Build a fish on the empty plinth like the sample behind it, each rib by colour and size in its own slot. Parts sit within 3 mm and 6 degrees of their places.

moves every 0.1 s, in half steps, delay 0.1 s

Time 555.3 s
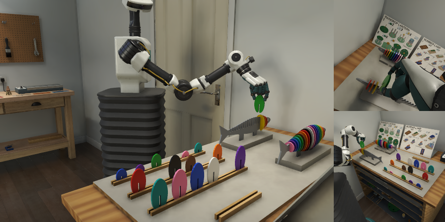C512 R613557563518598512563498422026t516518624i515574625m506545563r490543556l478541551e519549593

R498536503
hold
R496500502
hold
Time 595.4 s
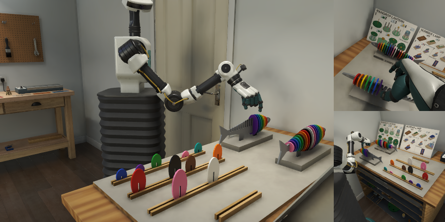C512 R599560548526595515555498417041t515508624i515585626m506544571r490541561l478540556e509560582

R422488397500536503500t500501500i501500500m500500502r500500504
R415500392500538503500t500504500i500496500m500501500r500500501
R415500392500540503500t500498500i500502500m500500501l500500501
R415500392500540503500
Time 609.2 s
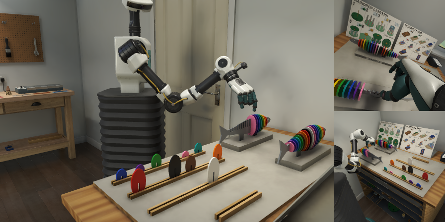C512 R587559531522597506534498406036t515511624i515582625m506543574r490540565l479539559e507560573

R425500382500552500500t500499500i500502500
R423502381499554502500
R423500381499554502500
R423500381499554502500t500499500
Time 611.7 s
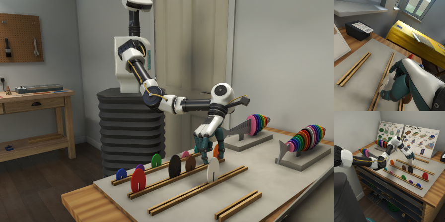C512 R537583448512597481422498438038t515510625i515584625m506543574r490540566l479539559e489547526

R498524503t500505500i500495500
R496518502
R498512503i500495500
R498506503t500504500i500495500
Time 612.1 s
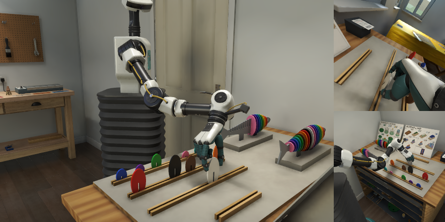C512 R537588448512597481422498438033t515514625i515580625m506543574r490540566l479539559e490548527

Rt500501500i500497500
Rt500506499i500493499m500500499r500500499l500500499
Rt500510499i501489499m500500497r500500497l500500497
Rt500511499i501489499l501500497
Rt500512499i501487499m500500497r500500497
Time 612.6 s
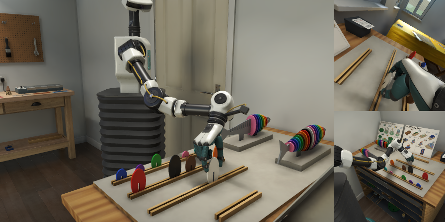C512 R537588448513597481422498438031t515515624i515578625m506544572r490540563l479539557e490548527

Rm500500497r500500497l501501497
R500488503m500500497
R500468503m500500497r500500497
R503442510500496500500m500500497r499500497l500500498
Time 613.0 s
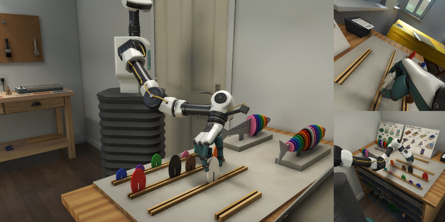C512 R537586448513597481422498438031t515515625i515578626m506544568r491540560l479540554e490547527

R508418520500492500500
R520414544500482500500m500500497r500501498l500500498
R539426573500470500500
R555446599500458500500
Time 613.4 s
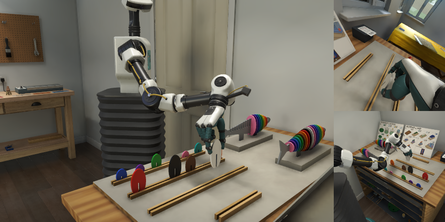C512 R542571456515597483430498428031t515515625i515578626m506544565r490541558l479540552e487548526

R562454612500452500500m500501498r499501499l500501499
R564458616500450500500
R566458617500448500500
R567458615500448500500t501513498r500501499l500501499
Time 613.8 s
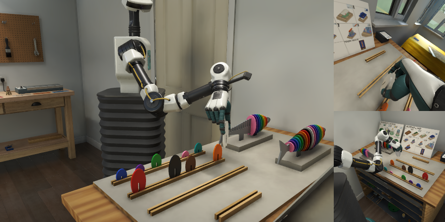C512 R556562480520597489460498408032t515515625i515578626m506545563r490542557l478541551e491555535

R567458615500448500500
R568458618500448500500
R566458617500448500500
R568456618500448500500
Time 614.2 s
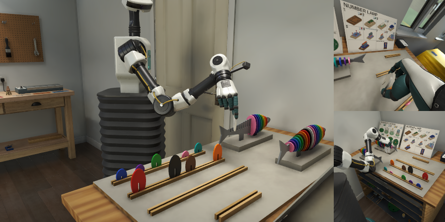C512 R570554504522597496496497400031t515515624i515578626m506545563r490542556l478542551e501558551

R566458617502448501500
R567458615503448500500
R567458615501448498500
R566464614501450498500
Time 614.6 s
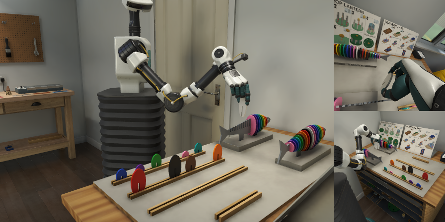C512 R584546528521598505532498405031t515515624i515578626m506545563r490542556l478542551e512555569

R560480605500454500500
R550506591500460500500
R541542574500468500500
R527570552501478498500
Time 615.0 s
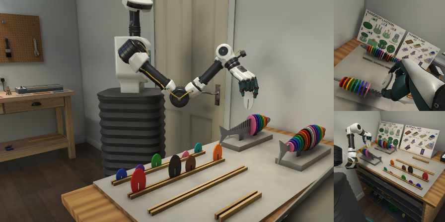C512 R595548547518598511558498419031t515515624i515578626m506545563r490542556l478542551e515553582

R513586527501488498500
R503576510
R499556502
R498532503
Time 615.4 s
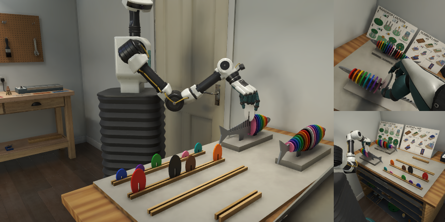C512 R597564550518598512562498422031t515515624i515578626m506545563r490542556l478542551e509560585

hold
R498500503
hold
hold
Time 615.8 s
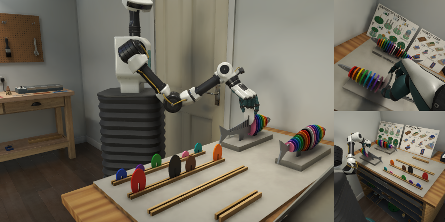C512 R597566550518598512562498422031t515515624i515578626m506545563r490542556l478542551e508561585

R497498500
R498500499500500497500
R500504500501500496500
R499506502
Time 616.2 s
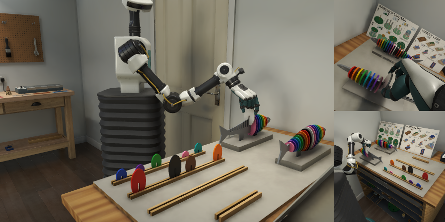C512 R598566550520597512562497422031t515515624i515578626m506545563r490542556l478542551e507561585

R498506503
R498506503
R498508503
R499508502
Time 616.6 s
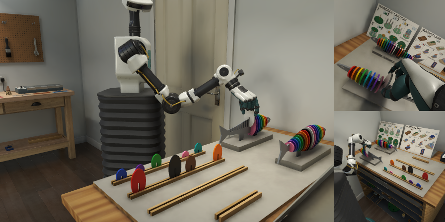C512 R598569550520597513562497422031t515515624i515578626m506545563r490542556l478542551e506562585

R499508502
R499508502
R498508503
R498508503
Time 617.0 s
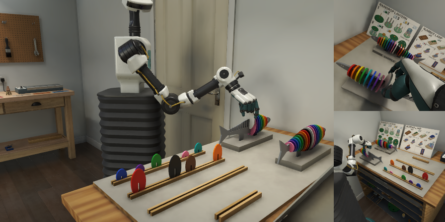C512 R598571550520597513562497422031t515515624i515578626m506545563r490542556l478542551e505563584

R498508503
R499508502
R499506502
R498506503
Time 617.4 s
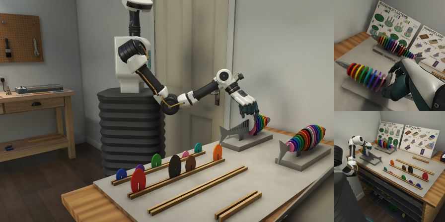C512 R598573550520597513562497422031t515515624i515578626m506545563r490542556l478542551e504563584

R498508503
R498508503
R499508502
R499508502t500512499i502488498r500501500
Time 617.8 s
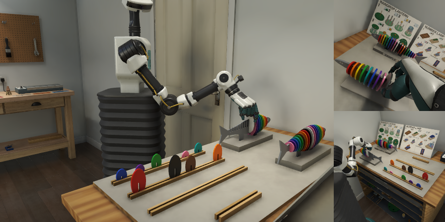C512 R598576550520597513562497422031t515515624i515578626m506545563r490542556l478542551e503564585

R498508503
R498508503
R498508503
R499508502
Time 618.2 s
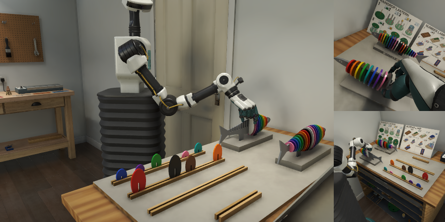C512 R597578550520597513562497422032t514515625i516577625m506545563r490543556l478542551e502565585

R499504502
hold
R498498503
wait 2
Rt502513498
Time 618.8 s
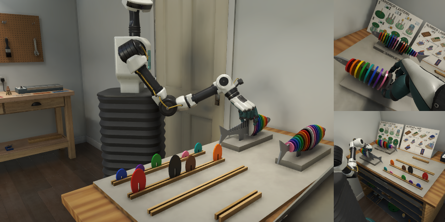C512 R597579550520597513562497422032t514515625i516577625m506545563r490543556l478542551e502565585

hold
R499498504
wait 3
Rt501506499i500494499
R500496503t500499500i500499500
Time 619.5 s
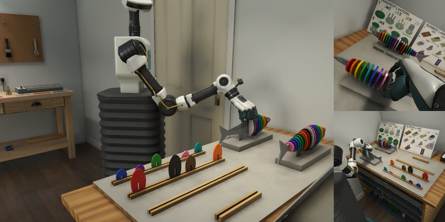C512 R597579550520597513562497422031t514515624i516578625m506545563r490543556l478542551e502565585

R499494502t500498500i500502500
R499490502t500496500i500504500
R499478502t500495500i500506500m500499503r500499502l500499501
R499460502t501496500m500499506r500500504l501498505
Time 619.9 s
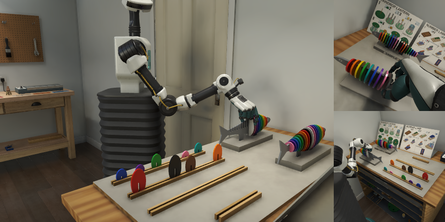C512 R598579550520597513562497422036t514512624i515581625m506545563r490543556l478542551e502565585

R498440503r500499505l500499504
R498430503m500500506r500499503l501498504
R499438502m500500506r500497504l500499504
R499454502l501499504
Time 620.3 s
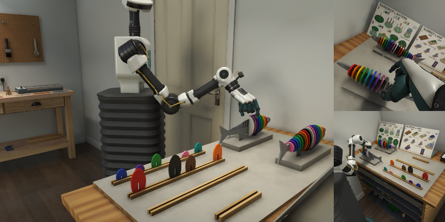C512 R598567550521597513562497422041t515509624i515585625m506544570r490542561l479539555e507561585

R499476502r500498503
Rm500500501r500500502
Rr500500502l500500501
R496496502
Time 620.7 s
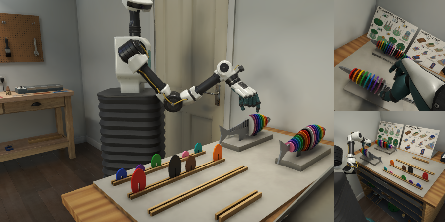C512 R598563550520597513562497422041t515508624i515585625m506543574r490540565l479539559e508560585

Rr500501501
hold
hold
B500501499
B498508489
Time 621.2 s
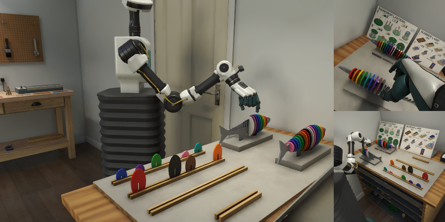C512 R597563550520597513562497422041t515508624i515585625m506543574r490540566l479539559e508560585

B495520473
B493530459
B492533456
R498494511 B493527465
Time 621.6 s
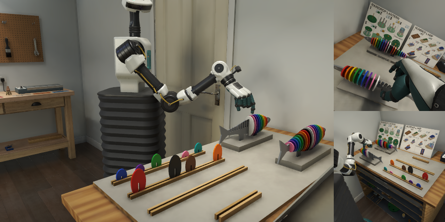C512 R588563548522597510554497416041t515509624i515585625m506543574r490541566l479539559e503560592

B496514481
hold
hold
hold
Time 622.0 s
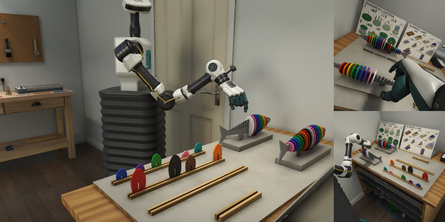C512 R585563546522597510551497414041t515509624i515585625m506543574r490541566l479539559e501560592

hold
hold
hold
hold
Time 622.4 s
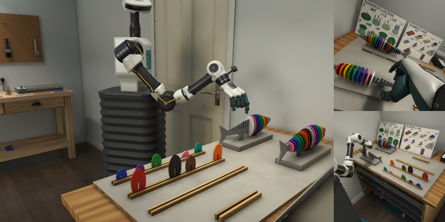C512 R585563547522597510551497414041t515509624i515585625m506543574r490541566l479539559e501560593

hold
hold
hold
R485496490500506500500t500503500i500497500
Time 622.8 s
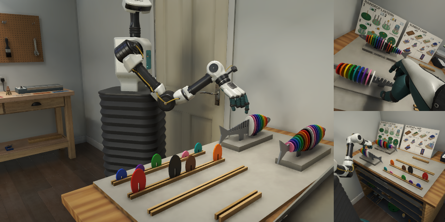C512 R585563546522597510551497414041t515509624i515585625m506543574r490541566l479539559e501560593

R469496474500514500500t500507500i500493500m500500499r500500498l500501499
R449496448499526502500t500503500i500497500m500500501r499500500l500501500
R433496426501536503500t500499500i500501500r500500501
R418496408501544503500m500500501l500500501
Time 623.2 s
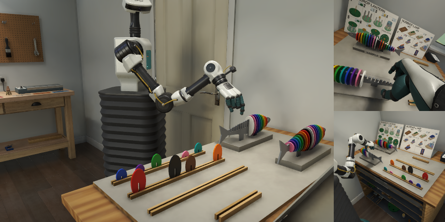C512 R576563536522597506536498407035t515512624i515581625m506543574r490540566l478540559e497562586

R410496402501546503500t500498500
R409494399500548504500
R409494399500548504500
R409494399500548504500
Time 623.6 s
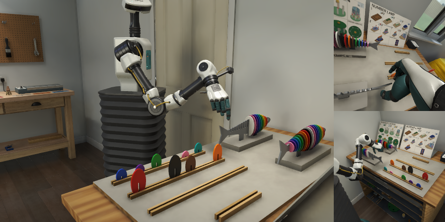C512 R557563514521598500503499400038t515510624i515583625m506543575r490541566l478539560e487563568

R408494401500548504500
R409496399500548504500
R409496399501548503500
R409494399501548503500
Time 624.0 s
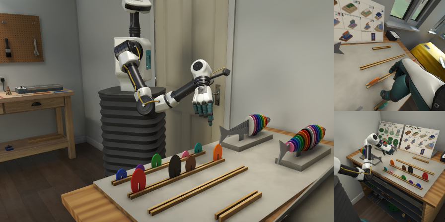C512 R538563493518598494469500405038t515510624i515583625m506543575r490541566l478539560e476559550

R407494398500548504500
R409494399500548504500
R411496400500548504500
R418506408499544502500
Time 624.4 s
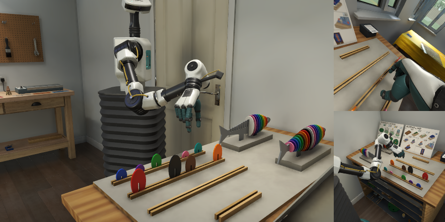C512 R519563471512599489439499421038t515510624i515583625m506543575r490541566l478539560e466549536

R427518420499538502500
R445542441499528502500
R463558462499520502500
R480556482499510502500
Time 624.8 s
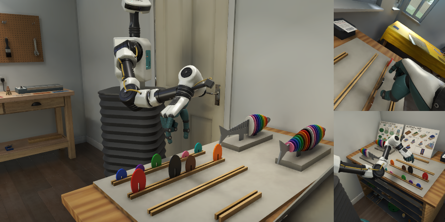C512 R507571457509599487423499436038t515510624i515583625m506543575r490541566l478539560e464545532

R493540496
R499520502
hold
hold
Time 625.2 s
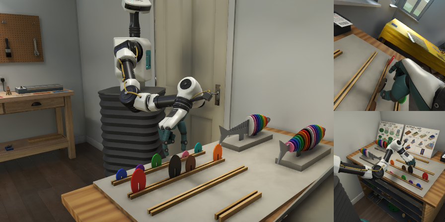C512 R506577456508599487422498437038t515510624i515583625m506543575r490541566l478539560e464547533

hold
hold
hold
R500494504
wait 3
R498512504
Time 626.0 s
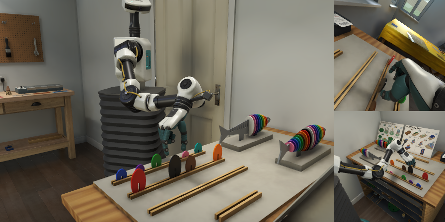C512 R506577456508599487422498437038t515510624i515583625m506543575r490541566l478539560e464547533

R500530504
R500538504
R498534504
R498528504
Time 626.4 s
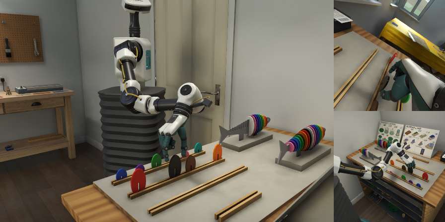C512 R506584457508599487422498437038t515510624i515583625m506543575r490541566l478539560e464549535

R498524504t500505500i500495500
R498518504
R499514502t500505500i500495500
R499506502t500504500i500495500
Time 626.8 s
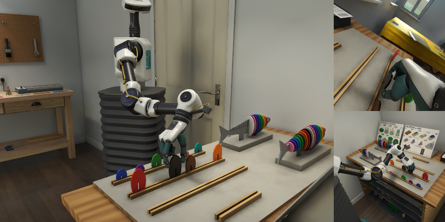C512 R506589457508599486422498437032t515514624i515579625m506543575r490541566l478539560e464550537

Rt500501500i500498500
Rt500506499i500494499m500500498r500500498l501500499
Rt500510499i501490499m500500497r500500497l501500497
Rt500511499i501488499m500500497
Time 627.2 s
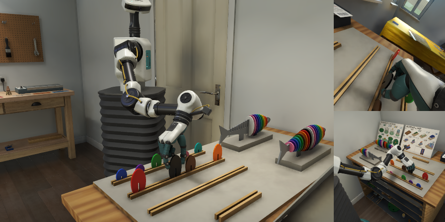C512 R506589457508599486422498437031t515515624i515578625m506543573r490541565l479539559e464551537

Rt500512499i501488499m500500497r500500497
Ri501488498m500500497r500500497l501500498
R500488504m500500497l501500498
R501470503m500500497r500500497l500500498
